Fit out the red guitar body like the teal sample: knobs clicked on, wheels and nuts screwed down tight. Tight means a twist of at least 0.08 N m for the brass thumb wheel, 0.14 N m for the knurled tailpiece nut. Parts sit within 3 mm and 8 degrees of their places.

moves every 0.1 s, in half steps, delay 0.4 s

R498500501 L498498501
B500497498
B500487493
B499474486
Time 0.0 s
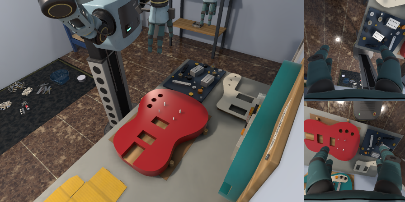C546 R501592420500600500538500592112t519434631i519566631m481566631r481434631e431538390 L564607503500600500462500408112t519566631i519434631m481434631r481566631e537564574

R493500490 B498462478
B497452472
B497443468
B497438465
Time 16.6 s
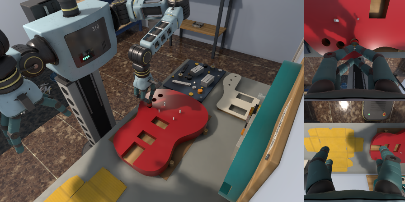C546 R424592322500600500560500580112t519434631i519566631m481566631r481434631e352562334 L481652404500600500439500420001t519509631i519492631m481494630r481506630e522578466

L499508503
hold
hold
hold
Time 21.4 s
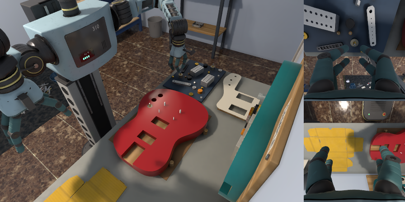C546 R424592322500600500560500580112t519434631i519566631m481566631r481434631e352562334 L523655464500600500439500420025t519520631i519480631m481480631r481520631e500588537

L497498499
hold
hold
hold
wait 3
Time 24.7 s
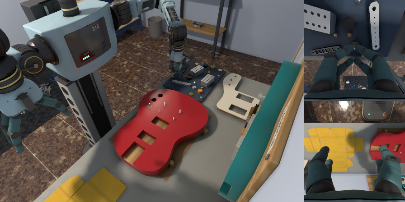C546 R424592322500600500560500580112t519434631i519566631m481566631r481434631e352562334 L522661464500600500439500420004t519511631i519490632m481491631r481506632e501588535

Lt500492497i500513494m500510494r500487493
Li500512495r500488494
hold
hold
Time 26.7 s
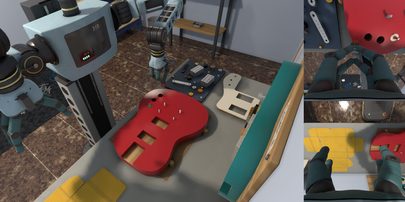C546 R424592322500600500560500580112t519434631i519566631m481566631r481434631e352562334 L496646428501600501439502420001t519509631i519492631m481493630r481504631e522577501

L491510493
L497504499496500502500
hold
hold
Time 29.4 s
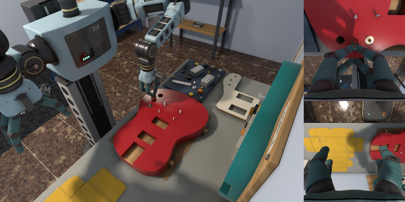C546 R424592322500600500560500580112t519434631i519566631m481566631r481434631e352562334 L486651413500600500440500420001t519509631i519492631m481493630r481504631e523577478

L501508502
L501506502
hold
hold
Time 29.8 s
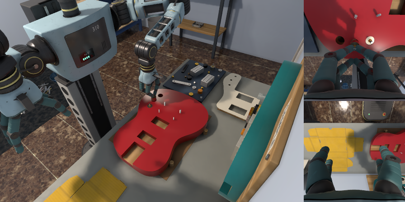C546 R424592322500600500560500580112t519434631i519566631m481566631r481434631e352562334 L486653413500600500440500420001t519509631i519492631m481493630r481504631e524577477

hold
L499508503
L499516503
L499522503
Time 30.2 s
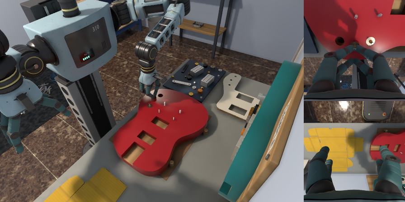C546 R424592322500600500560500580112t519434631i519566631m481566631r481434631e352562334 L486654413500600500440500420001t519509631i519492631m481493630r481504631e524578477

L499522503
hold
L499508503
hold
hold
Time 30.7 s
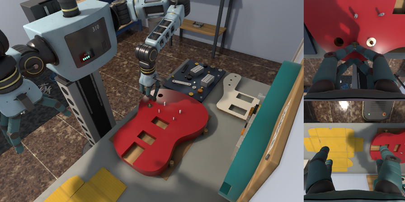C546 R424592322500600500560500580112t519434631i519566631m481566631r481434631e352562334 L486657413500600500439500420001t519509631i519492631m481493630r481504631e524580477

hold
Lt500495498i500509496m500508497r500491496
Lt500498500i500503499m500503499r500497499
Lt500501500i500499500m500499500r500501500
Lt500503500i500497500m500497500r500503500
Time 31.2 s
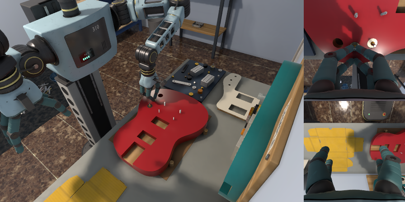C546 R424592322500600500560500580112t519434631i519566631m481566631r481434631e352562334 L486658413500600500440500420001t519509631i519492631m481493630r481504631e524580476

Lt500505500i500495500m500495500r500505500
Lt500511500i500488500m500490500r500514500
Lt500508500i500490500m500491500
Lt500504500i500494500
hold
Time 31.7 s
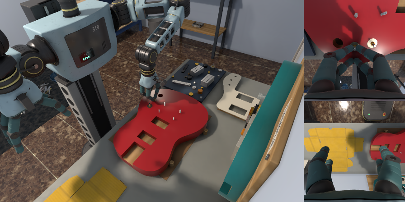C546 R424592322500600500560500580112t519434631i519566631m481566631r481434631e352562334 L486658413500600500439500420005t519511631i519490632m481491631r481506631e524580476

Lm500498500
L499498503
L499490503
L502478504
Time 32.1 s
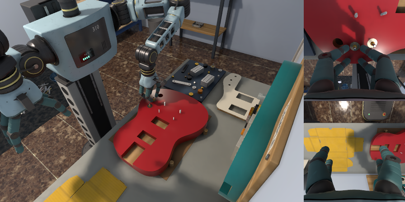C546 R424592322500600500560500580112t519434631i519566631m481566631r481434631e352562334 L486658413500600500440500420024t519520631i519480632m481481631r481519631e524580476

L514464514
L534456529
L566458555
L596464579
L621474599e480498645
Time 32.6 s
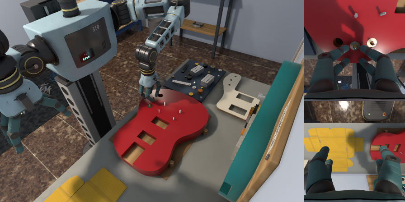C546 R424592322500600500560500580112t519434631i519566631m481566631r481434631e352562334 L487656413500600500439500420024t519520631i519480632m481480631r481520631e524579478

L635482611
L642490617
L642494618
L644498618
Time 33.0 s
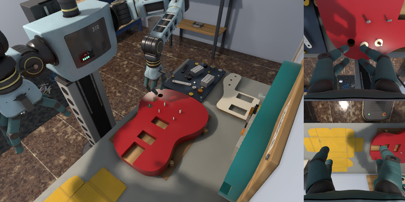C546 R423592322500600500560500580112t519434631i519566631m481566631r481434631e352562334 L495650420500600499439499420024t519520631i519480632m481480631r481520631e524577489

L642500618504500498500
L644504618
L644508618
L644512618
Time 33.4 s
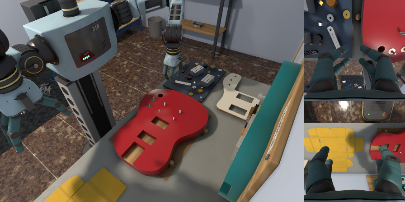C546 R424592322500600500560500580112t519434631i519566631m481566631r481434631e352562334 L517648437499600499440498420024t519520631i519480632m481480631r481520631e518580513

L642516617
L632522610
L617526599e505498491
L588530576e509498485
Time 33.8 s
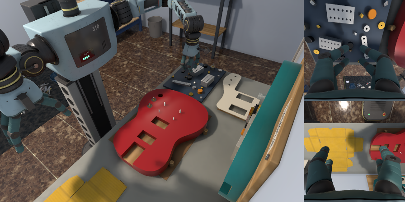C546 R424592322500600500560500580112t519434631i519566631m481566631r481434631e352562334 L542648457499600499440499420024t519520631i519480632m481480631r481520631e510584527

L561530553e509496485
L534522529
hold
hold
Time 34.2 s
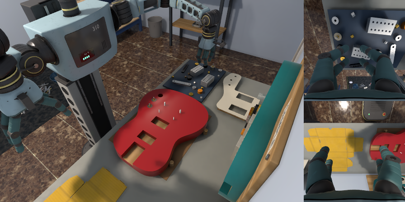C546 R424592322500600500560500580112t519434631i519566631m481566631r481434631e352562334 L561651472499600499440499420024t519520631i519480632m481480631r481520631e509585527

hold
hold
hold
hold
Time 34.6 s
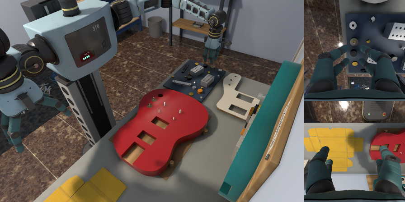C546 R424592322500600500560500580112t519434631i519566631m481566631r481434631e352562334 L569655479499600500439500420024t519520631i519480632m481480631r481520631e510584526

L497500499
L497498497
hold
L497498499
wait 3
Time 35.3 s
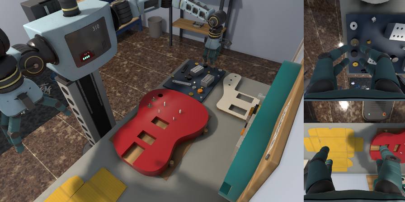C546 R424592322500600500560500580112t519434631i519566631m481566631r481434631e352562334 L569655479500600500440500420024t519520631i519480632m481480631r481520631e510584526

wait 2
L498506501
L498512501
L500522500
L500528500
L498528501
L498524501
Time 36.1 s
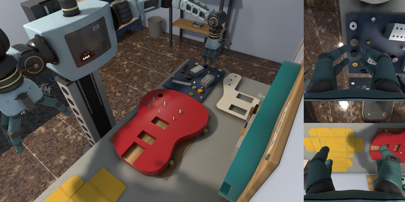C546 R424592322500600500560500580112t519434631i519566631m481566631r481434631e352562334 L569656478500600500440500420024t519520631i519480632m481480631r481520631e511585525

hold
L498508501
hold
hold
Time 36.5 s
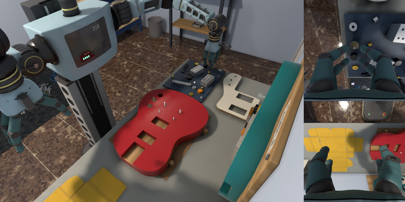C546 R424592322500600500560500580112t519434631i519566631m481566631r481434631e352562334 L569660478500600500440500420024t519520631i519480632m481480631r481520631e511585524

hold
Lt500495500i500506500m500505500r500494500
hold
Lt500495500i500506500r500494500
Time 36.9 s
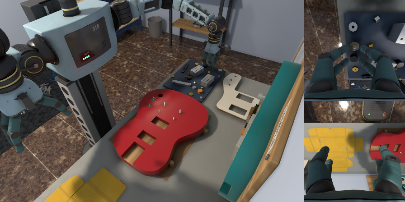C546 R424592322500600500560500580112t519434631i519566631m481566631r481434631e352562334 L569662478500600500440500420024t519520631i519480632m481480631r481520631e511585524

Lt500495500i500506500m500505500r500494500
Lt500495500i500506500m500505500r500494500
Lt500495500i500506500m500505500r500494500
Lt500495500i500506499m500505500r500494500
Lt500499500i500502499m500505500r500495500
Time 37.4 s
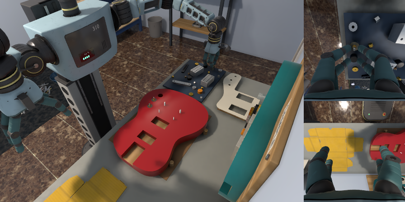C546 R424592322500600500560500580112t519434631i519566631m481566631r481434631e352562334 L569662478500600500440500420011t519514631i519487632m481485631r481513631e511585524

Lm500505500
Lm500505500
Lt500495499i500506498m500503499r500495498
Lt500492497i500511496m500507496r500490495
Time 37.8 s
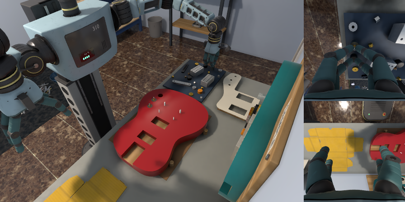C546 R424592322500600500560500580112t519434631i519566631m481566631r481434631e352562334 L569661478500600500440500420003t519510632i519491632m481491631r481506631e511585524

Lt500491496i500514494m500510494r500487493
hold
L498496501i500514494m500511495
L498490501t500492497
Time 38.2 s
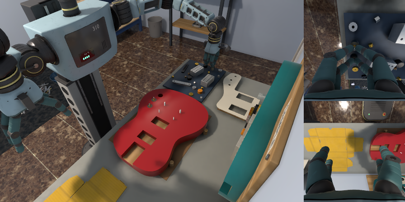C546 R424592322500600500560500580112t519434631i519566631m481566631r481434631e352562334 L569662478500600500440500420002t519509631i519491632m481493631r481505631e511585524

L497478499
L489462494
L476450484
L445446462
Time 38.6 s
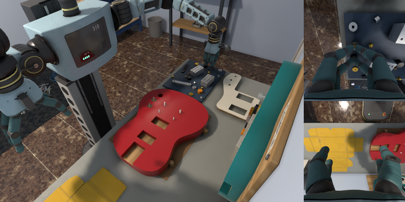C546 R424592322500600500560500580112t519434631i519566631m481566631r481434631e352562334 L569661478500600500440500420001t519508631i519491632m481493631r481504631e511585524

L416448439
L390454418
L375462407
L365470400
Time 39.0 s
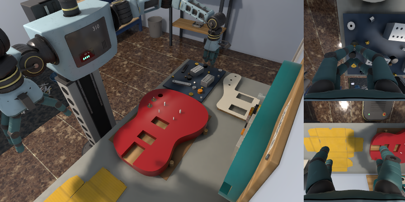C546 R424592322500600500560500580112t519434631i519566631m481566631r481434631e352562334 L567656477500600500440500420001t519509631i519492632m481493631r481504631e510585525

L360478398e515484479
L359484396
L358488397
L358492397
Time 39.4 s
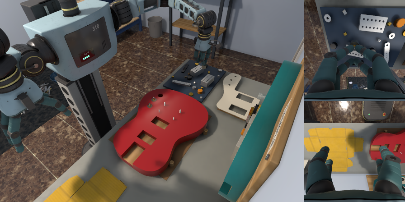C546 R424592322500600500560500580112t519434631i519566631m481566631r481434631e352562334 L548648462501600500440501420001t519509631i519492632m481493631r481504631e509584527

L358496397
L358500397e549472393
L360506398e546470377
L370512407
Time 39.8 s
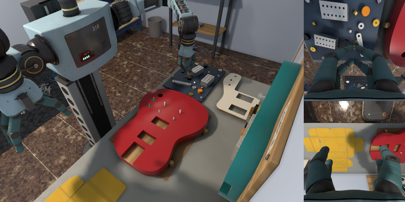C546 R424592322500600500560500580112t519434631i519566631m481566631r481434631e352562334 L526646446501600501440501420001t519509631i519492632m481493631r481504631e514581520

L386516419
L412522439
L439524458496498502500
L465520478
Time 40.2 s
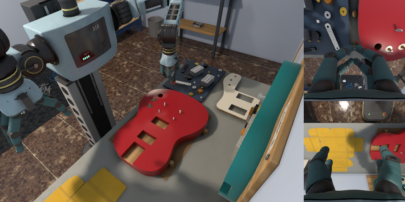C546 R424592322500600500560500580112t519434631i519566631m481566631r481434631e352562334 L508646431501600501440501420001t519509631i519492632m481493631r481504631e520578507

hold
hold
hold
hold
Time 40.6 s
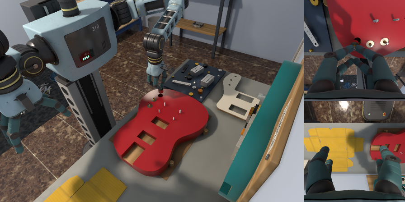C546 R424592322500600500560500580112t519434631i519566631m481566631r481434631e352562334 L494650421501600500440501420001t519509631i519492632m481493631r481504631e524577489

hold
hold
L499500503
L500500504
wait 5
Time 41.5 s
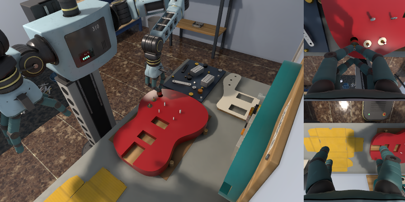C546 R424592322500600500560500580112t519434631i519566631m481566631r481434631e352562334 L493651421500600500440500420001t519509631i519492632m481493631r481504631e524577488

hold
L504502498
L509504496
L509506496
L506506500
L501506502
hold
L499506503
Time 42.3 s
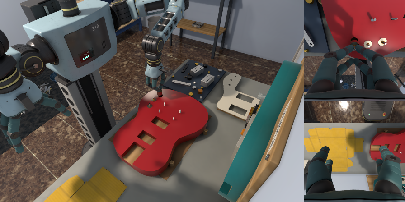C546 R424592322500600500560500580112t519434631i519566631m481566631r481434631e352562334 L494651420500600500440500420001t519509631i519492632m481493631r481504631e524577488

L499508503
L499508503
L499508503
hold
